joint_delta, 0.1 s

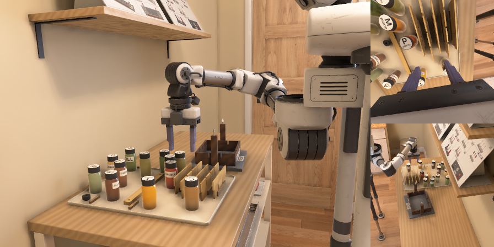R joints 75 105 -68 127 -65 98 -34, 584 -51 169, 0 0 -100, -100 0 0, 59. Torso joints 624. Base. Camera 248 817 422, 34 -92 -19, -94 -34 -4

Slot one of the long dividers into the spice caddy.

R551468464513453490452460 B500500500
